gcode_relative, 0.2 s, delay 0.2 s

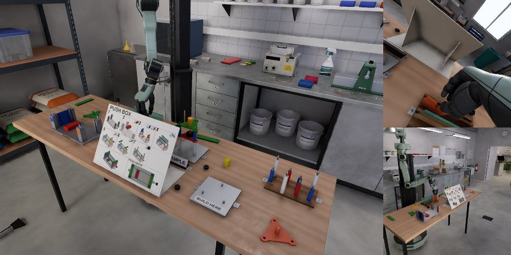R 167 435 133, -8 -6 -99, 80 59 -11, 10, tips 20 41 149, 31 71 150, 8 71 150, -13 49 79. Base. Camera 260 1666 734, -24 -84 -49, -96 26 2

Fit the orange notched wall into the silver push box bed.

G91 G1 X-0.1 Y-0.4 Z-11.2 A0.0 B0.0 C0.0 S10.5
